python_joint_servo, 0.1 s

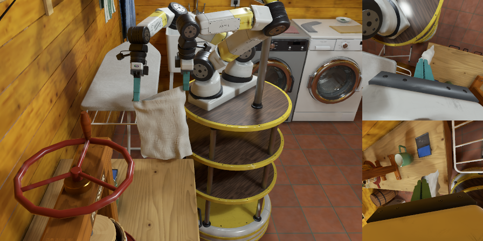R joints -43 70 74 79 -55 60 -113, 133 526 334, -30 36 -88, 64 -61 -47, 2. L joints 23 -55 -49 130 -33 87 -13, -17 385 393, 12 -12 -99, -70 69 -17, 2. Camera -846 1279 986, 59 -61 -53, -72 -70 1
right.servo_j([-0.743, 1.215, 1.283, 1.372, -0.956, 1.047, -1.964])
right.gripper.move(0.002)
left.servo_j([0.393, -0.955, -0.851, 2.262, -0.579, 1.521, -0.231])
left.gripper.move(0.002)

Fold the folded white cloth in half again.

right.servo_j([-0.744, 1.213, 1.276, 1.375, -0.967, 1.037, -1.954])
right.gripper.move(0.003)
left.servo_j([0.396, -0.957, -0.853, 2.259, -0.581, 1.524, -0.233])
left.gripper.move(0.003)
